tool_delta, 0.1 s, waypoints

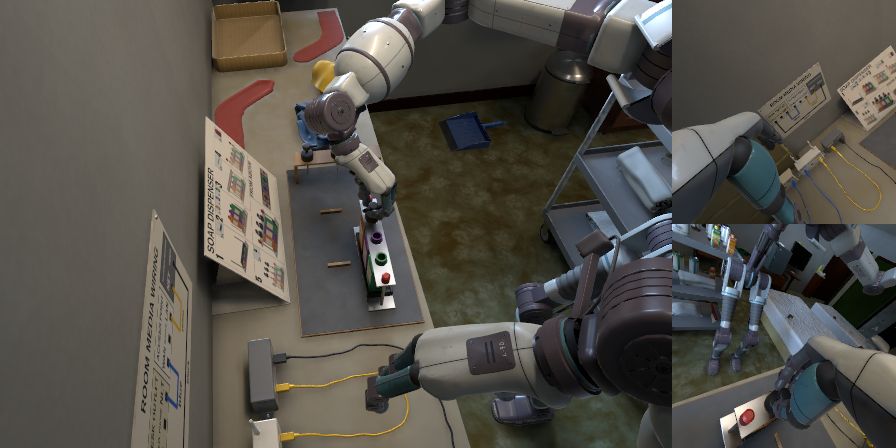R 86 862 690, 0 100 0, 73 0 -68, 13, tips 22 41 153, 34 74 154, 9 74 154. L 122 541 164, 0 100 0, 100 0 -2, 119, tips 21 13 152, 30 -130 154, 6 -130 154. Base. Camera 1054, 0 81 59, 100 0 0

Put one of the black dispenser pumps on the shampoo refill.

R500500503500500500488t500510497i499496499m499494498 L500500500 B500500500
